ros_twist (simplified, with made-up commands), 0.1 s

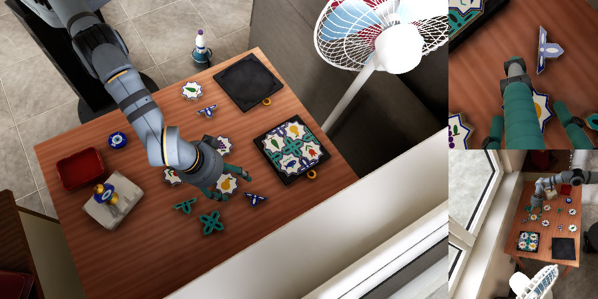R 812 -78 33, 35 34 -87, 92 -31 24, 83. Base. Camera 944 -285 836, -24 31 -92, 75 66 2

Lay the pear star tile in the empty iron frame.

twist: {linear: {x: -0.005, y: 0.001, z: -0.004}, angular: {x: 0.00, y: 0.00, z: 0.00}}
gripper: {position: 0.083}
cmd_vel: {linear: {x: 0.000, y: 0.000}, angular: {z: 0.00}}
